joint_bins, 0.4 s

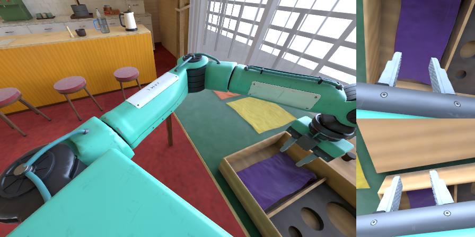R joints 93 42 -84 85 -89 98 -104, 667 -265 157, 0 0 -100, -54 -84 0, 44. L joints 95 -1 -86 88 95 -94 57, 492 -148 154, -1 1 -100, -54 -84 0, 44. Torso joints 539. Base. Camera 123 43 532, 58 39 -72, 55 -83 0

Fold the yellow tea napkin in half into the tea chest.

127 109 127 77 122 125 95 109 126 114 126 80 124 129 94 111 130 128 128 128
